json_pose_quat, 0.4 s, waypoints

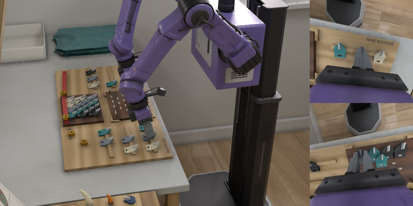R 376 -57 46, -29 0 -96, 1 100 0, 16. L 390 241 36, -29 0 -96, 1 100 0, 3. Base. Camera 707 1709 1044, -19 -84 -51, -98 22 0
{"right": {"position": [0.376, -0.057, 0.046], "rotation": [0.147, -0.007, -0.989, 0.000], "gripper": 0.016}, "left": {"position": [0.390, 0.241, 0.036], "rotation": [0.149, -0.005, -0.989, -0.001], "gripper": 0.003}, "base": [0.000, 0.000, 0.000]}

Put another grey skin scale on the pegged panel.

{"right": {"position": [0.376, -0.057, 0.050], "gripper": 0.022}, "left": {"position": [0.390, 0.241, 0.041], "gripper": 0.000}}
